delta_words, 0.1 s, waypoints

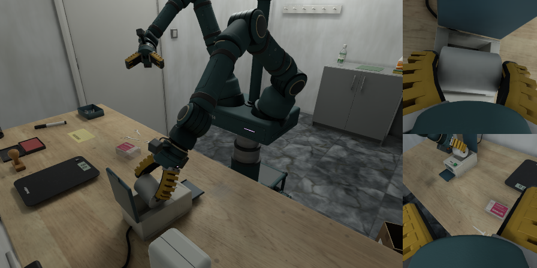R -220 196 950, 6 36 -93, -100 0 -7, 87. L -128 393 478, -56 75 -34, -67 -18 72, 65. Camera 511, 0 46 89, 100 0 0

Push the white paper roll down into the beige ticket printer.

R right 0 L down 2 tipnear 2 tipright 2 close 10
